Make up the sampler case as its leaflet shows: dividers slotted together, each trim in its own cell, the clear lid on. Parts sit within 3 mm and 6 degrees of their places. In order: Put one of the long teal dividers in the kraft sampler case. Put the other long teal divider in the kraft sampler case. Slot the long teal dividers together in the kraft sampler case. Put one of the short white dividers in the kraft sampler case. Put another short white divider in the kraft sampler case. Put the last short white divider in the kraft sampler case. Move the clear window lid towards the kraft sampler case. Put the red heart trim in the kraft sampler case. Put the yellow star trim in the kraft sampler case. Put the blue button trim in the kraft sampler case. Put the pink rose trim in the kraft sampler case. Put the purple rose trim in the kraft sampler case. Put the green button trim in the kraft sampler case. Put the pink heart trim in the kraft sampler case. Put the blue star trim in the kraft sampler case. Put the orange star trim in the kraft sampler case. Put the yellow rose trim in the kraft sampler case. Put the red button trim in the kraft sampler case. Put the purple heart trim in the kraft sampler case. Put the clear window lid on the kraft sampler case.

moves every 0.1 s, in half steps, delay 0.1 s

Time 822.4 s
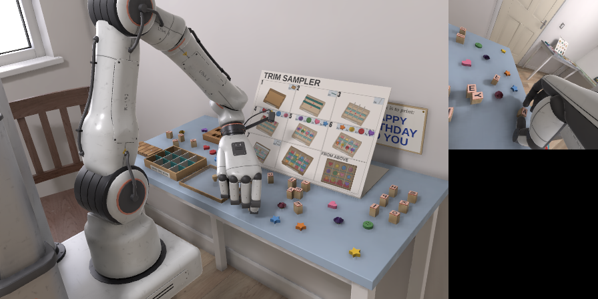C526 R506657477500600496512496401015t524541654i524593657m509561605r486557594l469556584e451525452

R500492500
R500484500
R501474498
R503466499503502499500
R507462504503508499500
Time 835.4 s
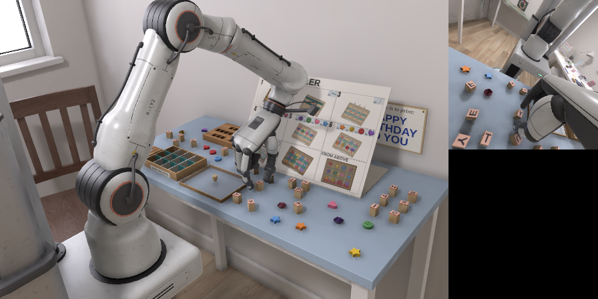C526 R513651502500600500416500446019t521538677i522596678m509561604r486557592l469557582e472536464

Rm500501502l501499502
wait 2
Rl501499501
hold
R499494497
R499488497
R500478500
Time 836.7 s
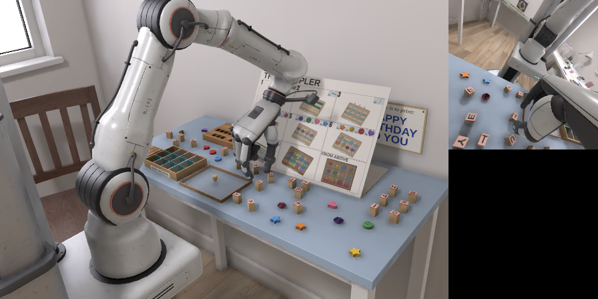C526 R513642502501600501416501446020t521538677i522596678m509561605r486557594l470556584e470534461

R499488497
hold
hold
hold
Rt500498500i499503500
Rt500487502i499515502
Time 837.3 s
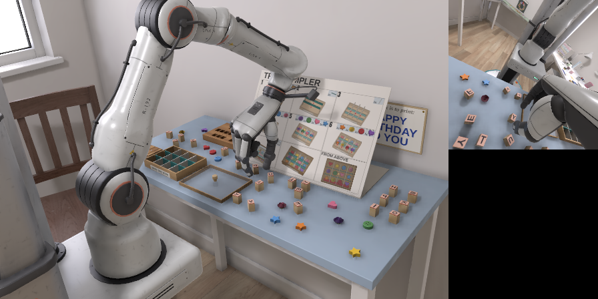C526 R513641502500600500416500446021t521537677i521596678m509561605r486557594l470556584e470534461

Rt500469503i499529503
Rt500458500i500542499
Rt501467497i501531496
Rt500477495i501521495
Rt500489497
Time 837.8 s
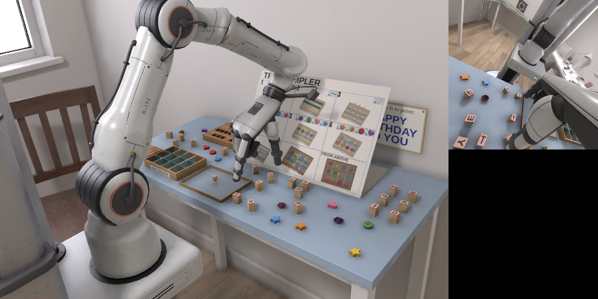C526 R513641502500600500416500446095t521487676i521647677m509562605r486557594l470556584e470534461

hold
hold
hold
R491498513500494500500t500507501i500491502
R482498531500486500500t500513501i500485502
R471498548500476500500t500516501i500483501
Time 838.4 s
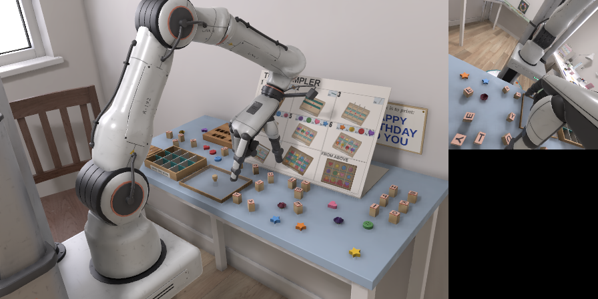C526 R511641506500600500419500441087t522492676i521639678m509562605r486557594l470556584e469534463

R461496561497468501500t500513500i500488500
R449494577497460501500t500513500i500488500
R439494586498456499500t500514500i500487500
R431490588498452499500t500514500i500488500
R428488586498452499500t500511499i500488493
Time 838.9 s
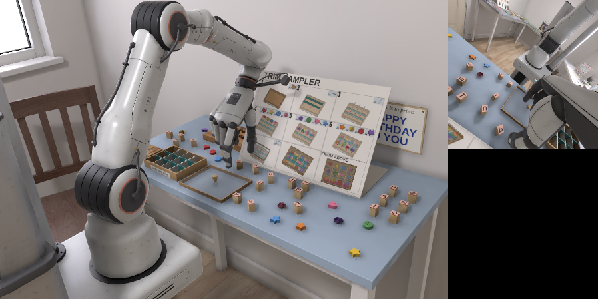C526 R497639527501600497447498415053t522515677i521617678m509562605r486557594l470556584e462539476

R433492589500452500500t500509494i500488485
R443500592501454498500t500509486i502488480
R449506598500456496500t501508484i502490486
R453510599500456496500t500502492i502490494
R453512599501456494500t501505491i500497499
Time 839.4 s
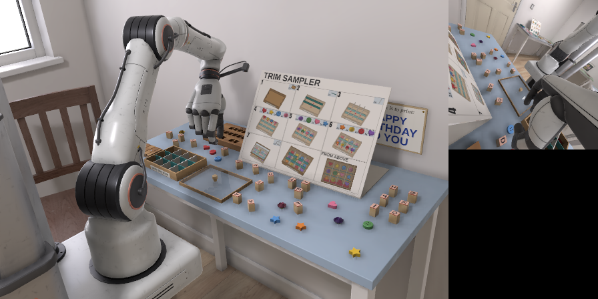C526 R481640553504600496488497401029t522529661i524597656m509562605r486557594l470556584e452550493

R453512595502456492500t502510494i501496500
R457510582503462490500t500501500i500499500
R467508568503470490500t500500502i501496499m500500496r500500497l500500498
R477506549505478491500t500500498i500498500m500501500r500500501l500500501
R483504532504484493500t501508496m500500501r500500501l500500501
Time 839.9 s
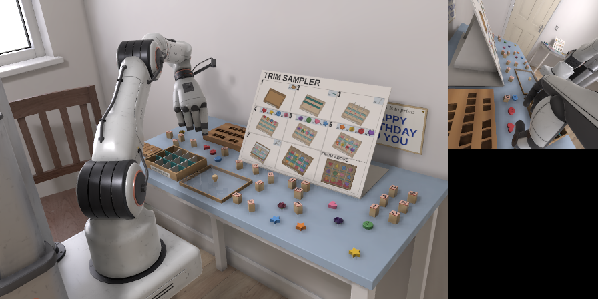C526 R471643574513599498520496402022t523534657i525592656m509562603r486557592l470556583e442564505

R494498515t500500499i500499500m500500502r500500501l500500501
R501498503503498499500t501503499i499500500m500500501
Rt500500499i500499500
Rt501504498i501497499m500500498r500500498l501500498
Rt500501500i500499500m500500501r500500501l501500500
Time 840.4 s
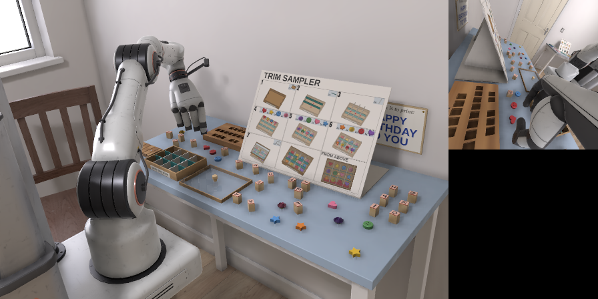C526 R470643577515599500523497403017t524538654i525592656m509562605r486557593l470556584e441564506

Rt500503500i500498499m500500499r500500499l500500499
R502498496t500501501i499502501m500500501r500500501l500500501
hold
R502498496
hold
hold
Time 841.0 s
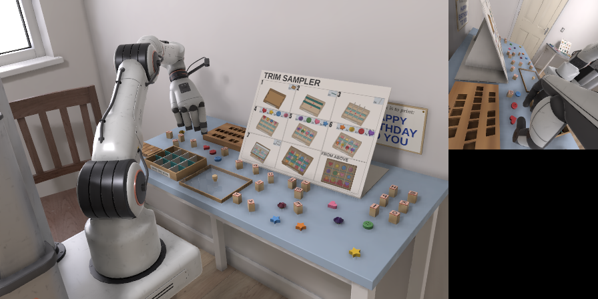C526 R470643577515599500523497403016t524540655i524593657m509562605r486557594l470556584e441564506

hold
R500516496
R500534496
R500540496
R499534497500500500500
R499520497
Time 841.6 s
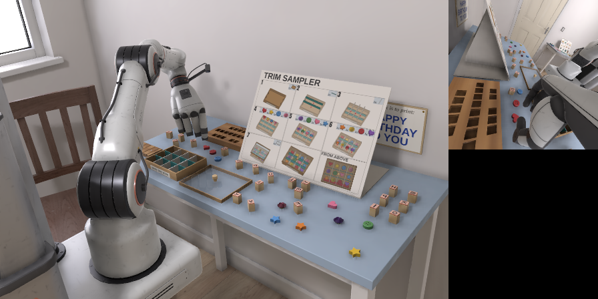C526 R470650576515599500523496403016t524540655i524593657m509562605r486557594l470556584e441566507

hold
hold
hold
hold
R501502498500498500500
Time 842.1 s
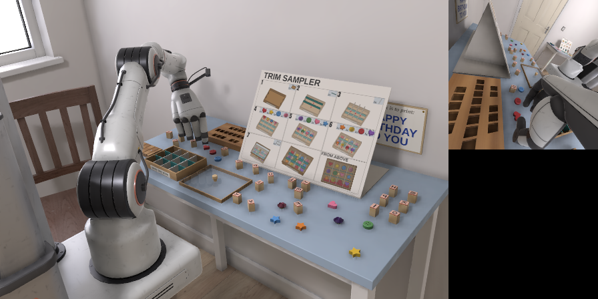C526 R470652576515599500523496403016t524540655i524593657m509562605r486557594l470556584e441567507

R501506498
R499508497500498500500
R499508497500496500500
R499508497
R499510497502498501500
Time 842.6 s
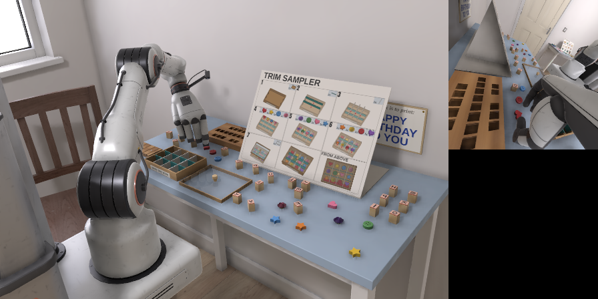C526 R470655576515599500526496403016t524540655i524593657m509562605r486557594l470556584e440567508

R501510498502498501500
R501508498
R499508497
R499508497
R500508496
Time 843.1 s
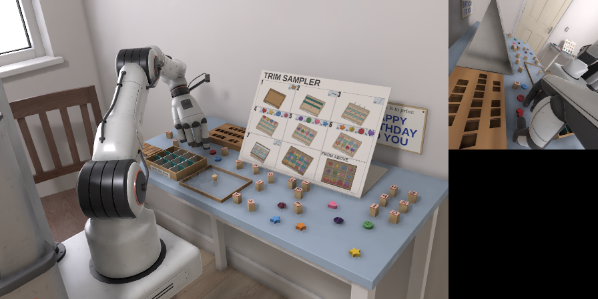C526 R470658577514599500526497404016t524540655i524593657m509562605r486557594l470556584e440568508

R502506496
R501504498
R499504497
R499504497
hold
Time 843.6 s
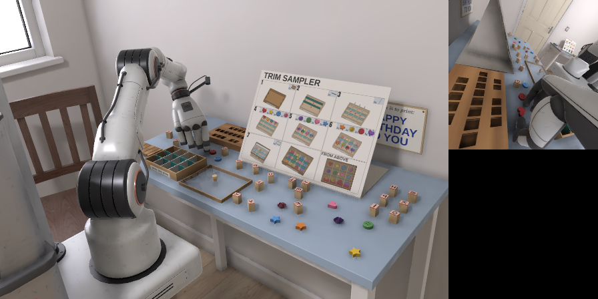C526 R470660577514599501527497404015t524541654i524593657m509562605r486557594l470556584e441568508

hold
R499494497t500502500i500498499
R499490497t500505500i501494499
R501490498i501495500
Ri501495500
Rt500502500i500495500
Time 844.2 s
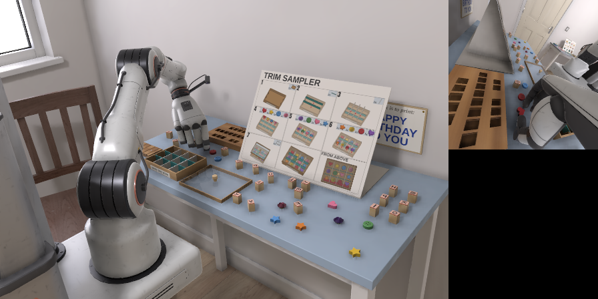C526 R470658577514599501527497404008t524545654i525588657m509562605r486557594l470556584e441568508

Rt500502500i500495500
Rt500503500i500495500
Rt500503500i501495500
Rt500500499i500499499
Rt501502498i501497497m500500498r500501498l500500498
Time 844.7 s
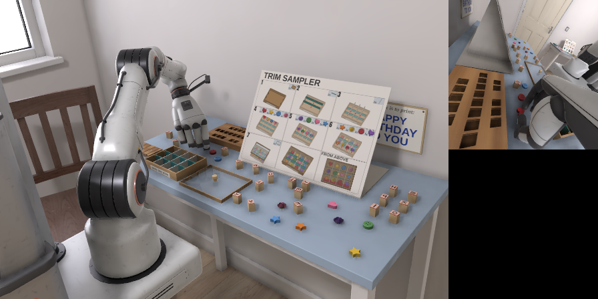C526 R470658577514599501527497404004t524547655i526583658m509561605r486557594l470556584e441568508

R499496497t500503498m500500496r500500496l501500496
R499492497t500505499i500496499m500500495r500500496
R499484497i500495499m500500495r500500496l501501496
R502476496t500503499i500497499m500500495r500500496l501501496
R501470498m500500496r500500496
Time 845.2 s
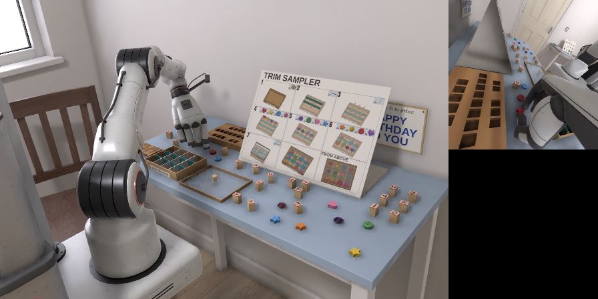C526 R470656576514599501527497404004t524547655i525582657m509562599r486557588l470556579e440567507

R499466497m500501497r499501497l500501498
R494464495501500503500r499502498
R488462489502500505500
R469460482502502505500
R447460477500504504500
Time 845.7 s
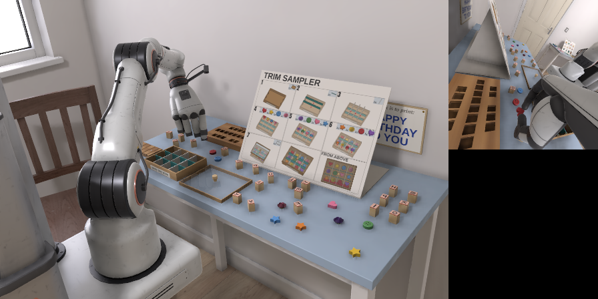C526 R468647575512599502527498404004t524547655i526582657m509563595r486558585l470558576e440560504

R422474468499508502500
R407492463497508501500t501504499m500500499r500501499l500500499
R414512466496508498500t501503499m500500498r500501498
R434526475497506496500
R457534482497504496500t501504498i501496498m500500498r500501498l501501499
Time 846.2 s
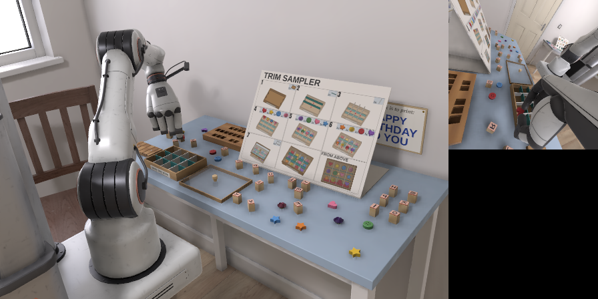C526 R447644567512599500520498402004t525547655i526582657m509563593r486559583l469558576e431555500

R479528489499502497500t501505498m500501498r500501498l501501498
R492516494i501495498m500501497r500501497l500501498
R499504497500500500500t500505498l500501498
Rt500504498i500496498r499501498
Rt500503499i500498499m500500501r499500500l501500501
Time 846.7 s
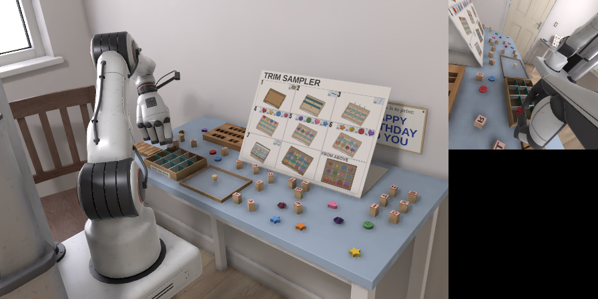C526 R442650566514599499519496402005t524547655i526582657m509564590r486560580l469559573e430556500

Rm500499503r500500502l501499502
R501500498500502500500r500499503l501499503
R503504499500504500500m500499503l501499502
R503506499
R501508498
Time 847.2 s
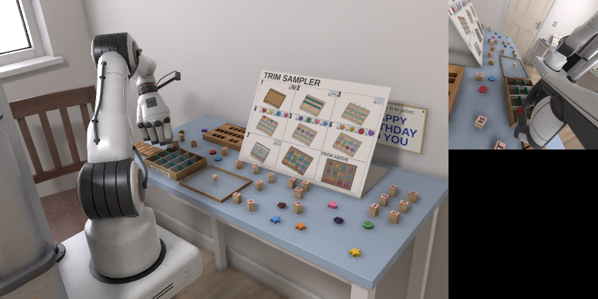C526 R443651566514599499517496402004t524547655i525583657m509562594r486559583l469558575e430557501

R499506497
Rm500500501r500500501l501500501
R499500497
hold
hold
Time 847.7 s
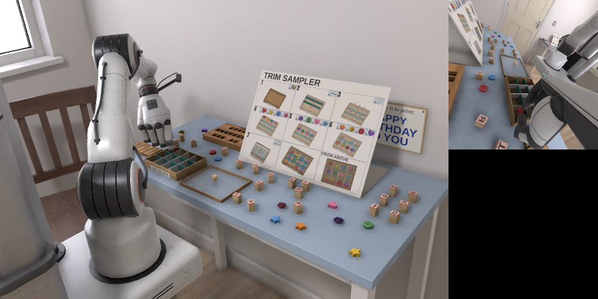C526 R442652566514599499517496402004t524547655i525583657m509562595r486559584l470558576e430557501

hold
Rt500501499i500499499
Rt500499500i500499500l499500500
Ri500501500l499500500
R501496498t500498500i500502500l501500500
R501492498t500496500i499506500m500500503r500499502l501500502
R499486497t500493500i499509500m500498505r500498504
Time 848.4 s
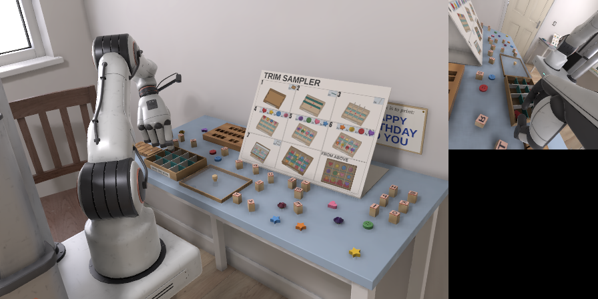C526 R443652566514599499518496402006t524546655i525584657m509562595r486559584l469558576e430557501

R499474497t500495500m500498505r500498507l500499502
R503466495t500498500m499500506r500499506l500499502
R513470484m499501505r500500503l500500502
R524478472500498500500r500500502l500500502
R537482454499496502500m500501502r500500502l501500502
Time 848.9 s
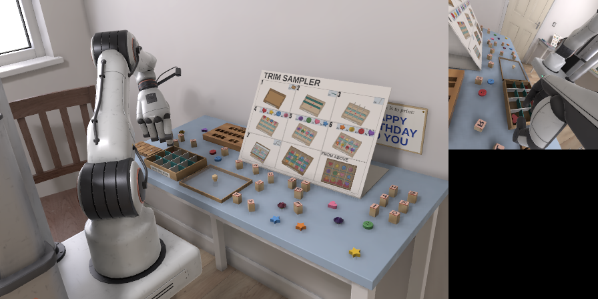C526 R444645564514599499518496402015t524541655i524593657m509561604r486557592l469557580e431552497

R550480438498496504500l501500502
R567482420498494504500l500500502
R575486408498492504500l500499502
R581490400497492501500
R581492400497492501500l501499501
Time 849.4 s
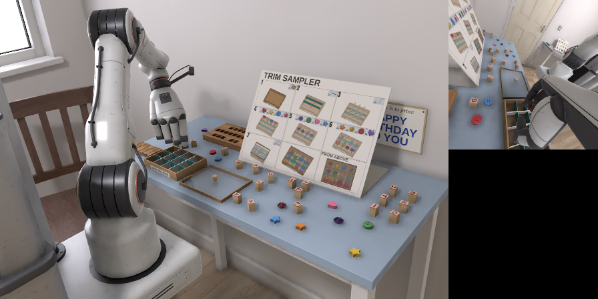C526 R461642545511599500524497403015t524541655i525593657m509562605r486557594l469556583e438536480

R580494402497492501500l501499501
R581496400497492501500
R580498402497492501500
R579498404497492501500
R579496404497492501500
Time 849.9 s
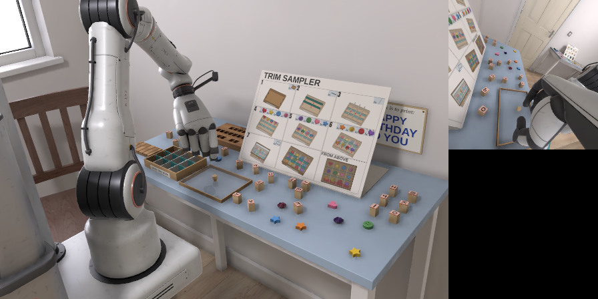C526 R483641519508600501532498405015t524541655i525593657m509562605r486557594l470555584e442526459

R580496402497492501500
R580498402496492500500
R582500403496492500500
R581498405497492501500
R580498402496492498500
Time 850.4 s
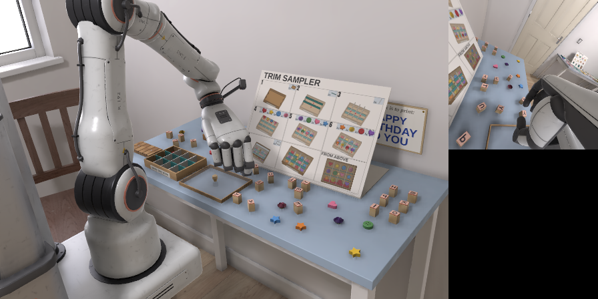C526 R505641493505600501540498408015t524541655i525593657m509562605r486557594l470555584e443522443

R580498402496492498500
R581500405496492498500
R581500405496492498500
R581500405496492500500
R579500404496492498500
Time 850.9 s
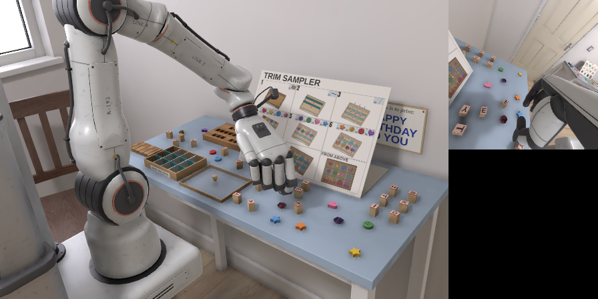C526 R527642466503600500547499412015t524541655i525593657m509562605r486557594l470555584e442521435

R581502405496492498500
R581502405495492497500
R581506405495492497500
R579514406495492497500
R577524409496492498500
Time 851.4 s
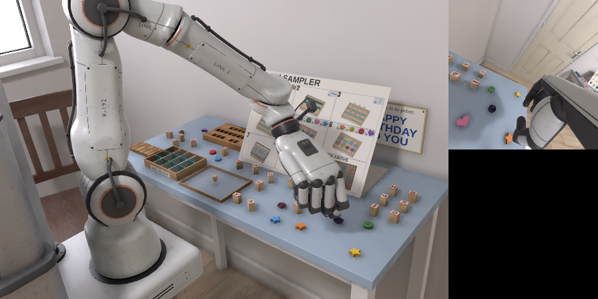C526 R548643441502600499555498416015t524541655i525593657m509562605r486557594l470555584e448521434

R560536428497494496500
R543548448497496496500
R525546470
R513536484
R505518494
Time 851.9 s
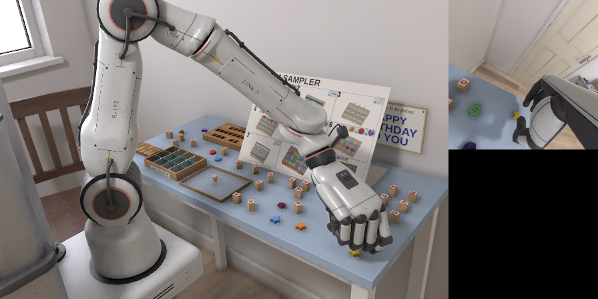C526 R561654426501600498558498419015t524541655i525593657m509562605r486557594l470555584e460524435

R501506498498500499500
hold
hold
hold
hold
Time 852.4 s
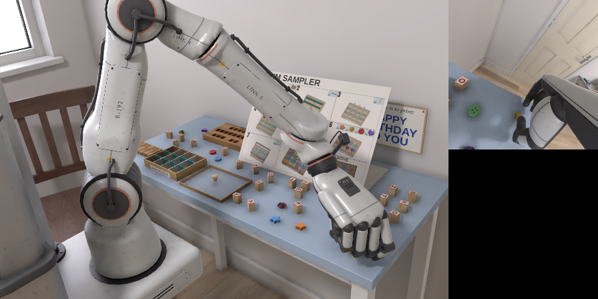C526 R561656425502600497558497419015t524541655i525593657m509562605r486557594l470555584e461524435

hold
R499500502
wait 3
R497500505
R497502510
R496508507
R499512502
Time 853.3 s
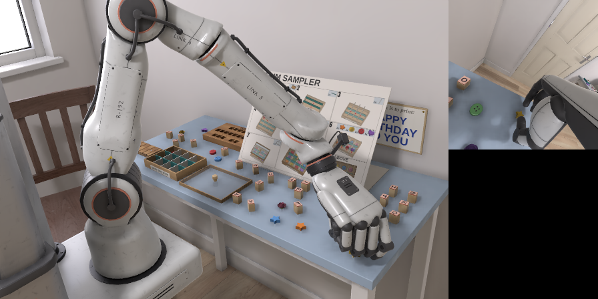C526 R561656427502600497558497419015t524541655i525593657m509562605r486557594l470555584e462525435

R498512499
R498510499
R497506501
R500504500
R500502500
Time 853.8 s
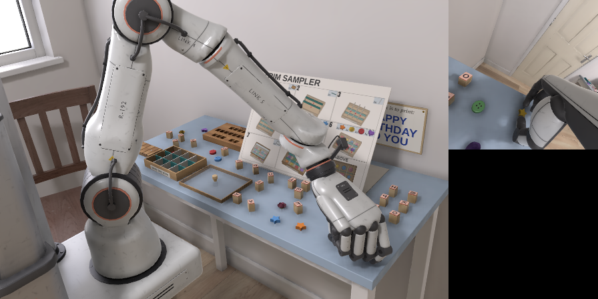C526 R561659427502600497558497419015t524541655i525593657m509562605r486557594l470555584e464525436

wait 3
R498502499
R498504499
R500498500i499500500
hold
hold
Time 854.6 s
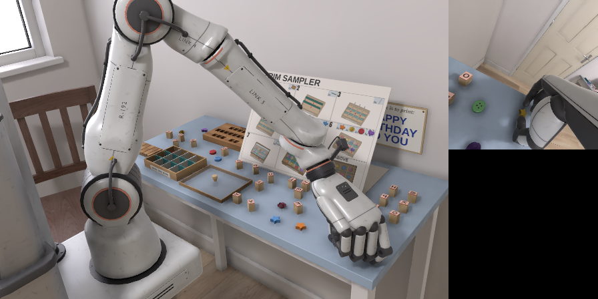C526 R561659427502600497558497419015t524541654i524593657m509562605r486557594l470555584e464525436

R498500499
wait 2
Ri500499500
R498494499t500505500i501495500
R496488498
Ri500495500
Rt500502500i500495500
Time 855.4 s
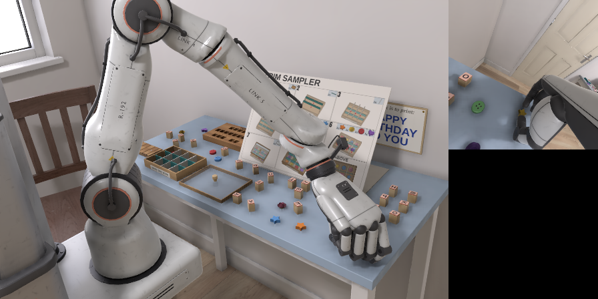C526 R561658427502600497558497419009t524545655i525589657m509562605r486557594l470555584e463525436

R500498500i500495500
Rt500502500i501494500
Rt500503500i501494500
Rt500500499i500499499
Rt500503498i500497497m500500498r500500498l500501499
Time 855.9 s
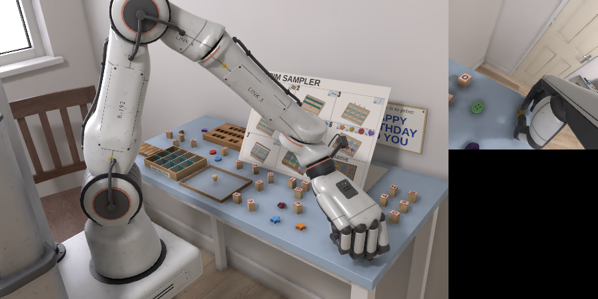C526 R561658426502600497558497419005t524546655i526584658m509562605r486557594l470555584e462525436

Rt501505497i501495496m500500495r500500496l501500496
R500496500t501506497r500500496l501501496
R500492500t500507498i501494498m500500495r500500496l501501496
R498484499m500500496r500500496l501501496
R498478499m500500496r500500496
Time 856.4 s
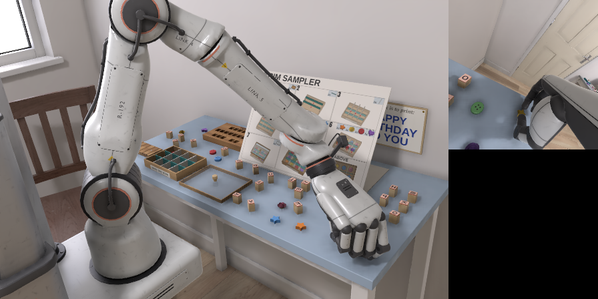C526 R561657427502600497558497419005t525546655i525584657m509562599r486557589l470557579e461525435

R500472500m500500496r500501496l500501497
R499468502t501506497i501493496m500500496r500501496l500501497
R493466510499500497500m500500496r500501496l500501497
R484466521m500501496r499501496l500501497
R472462540500498500500
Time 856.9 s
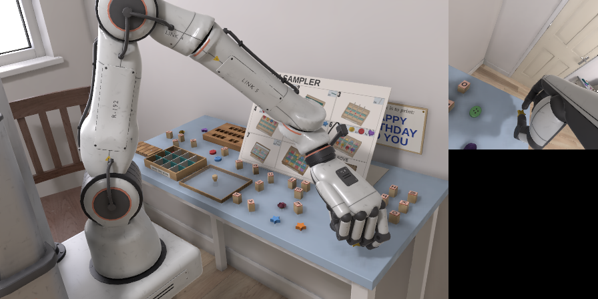C526 R560649428503600497558496419005t525546655i525584657m509562592r486558582l470558574e455523434

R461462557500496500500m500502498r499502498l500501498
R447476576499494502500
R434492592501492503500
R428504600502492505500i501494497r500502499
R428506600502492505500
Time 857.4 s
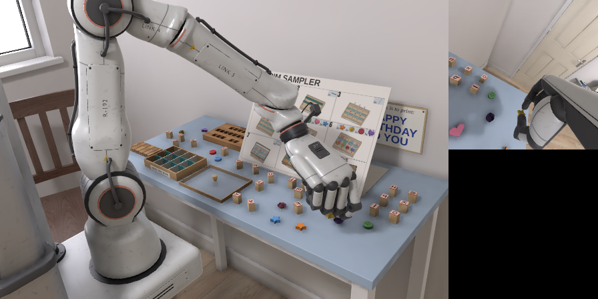C526 R546643447504600496562495422006t525546655i525584657m509564589r486560580l469559572e444521434

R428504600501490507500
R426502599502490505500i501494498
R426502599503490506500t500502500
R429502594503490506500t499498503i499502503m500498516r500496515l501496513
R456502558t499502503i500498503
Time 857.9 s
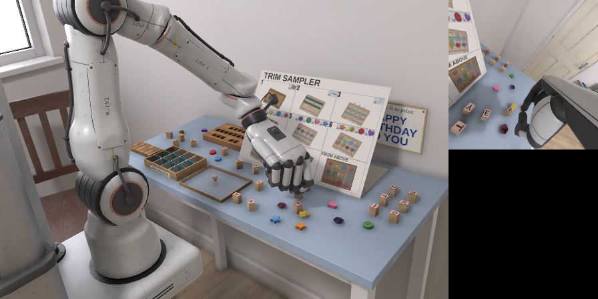C526 R526643475502600496568496427000t525553652i527577654m509564590r486561580l469559572e441521437

R485502519t499503502r500498511
Rt500505500i501495500
R501498498500500500500t500501499i500502499
R502496496499506497500t500494499i499509499
R503496495500518500500t500488500i498514499
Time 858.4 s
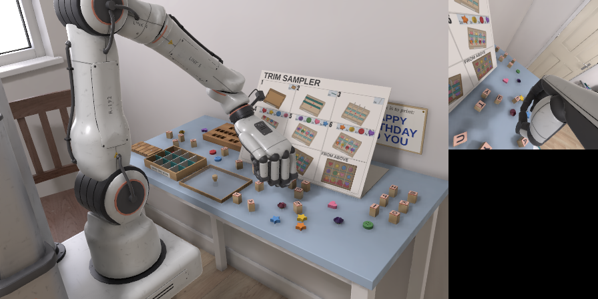C526 R522644479501600496569496428000t524555654i527577657m509562605r486557594l470555585e442521438

R507494490502530501500t500487501i498514500
R511492488502540501500
R513492484503552499500t500496500
R514494482500562500500
R517496480500566500500
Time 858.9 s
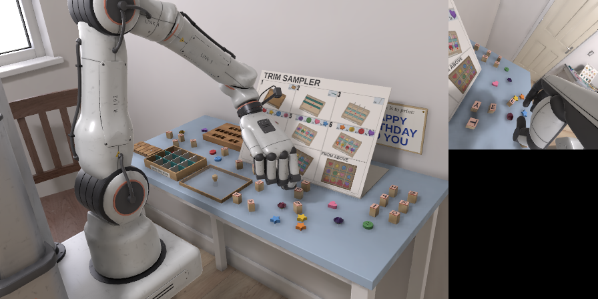C526 R525642476500600498538498407015t524541655i525593656m509562605r486557594l470555585e450523445

R517498480500568500500
R516500479500568500500
R516500481500568500500
R516502481500566500500
R516504479500566500500
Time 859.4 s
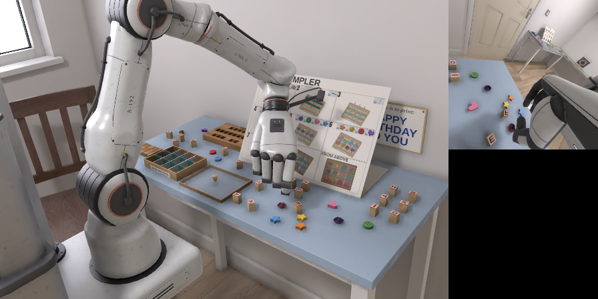C526 R529641472500600499474499404016t524541655i525593656m509562605r486557594l470555585e464528451

R516506479500568500500
R515508481500566500500
R515516481500566500500
R516522481500566500500
R516534481499560502500
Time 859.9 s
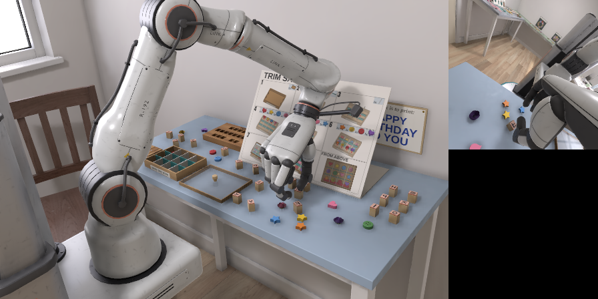C526 R534645466499600499421499439016t524541655i525593656m509562605r486557594l470555585e478534450

R513544484501548503500
R508546489502534501500
R504538493502520501500
R502522496500508500500
hold
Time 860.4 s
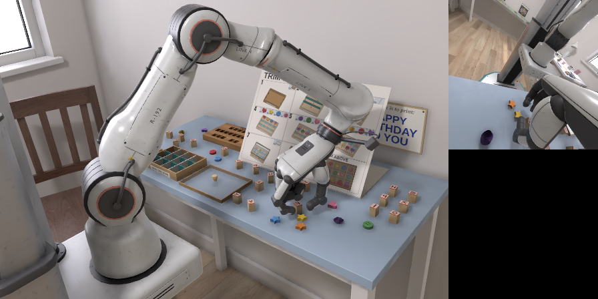C526 R537655463496600499404496471015t524541655i525593656m509562605r486557594l470555585e487540448

R498498499501500498500
hold
hold
hold
R498500499
R498504499
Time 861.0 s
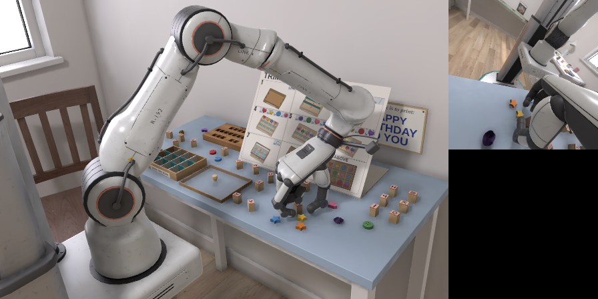C526 R537656463497600499404497471015t524541655i525593656m509562605r486557594l470555585e487539448

R496508498500498500500
R496510498
R496510498500498500500
R496510498
R498508499
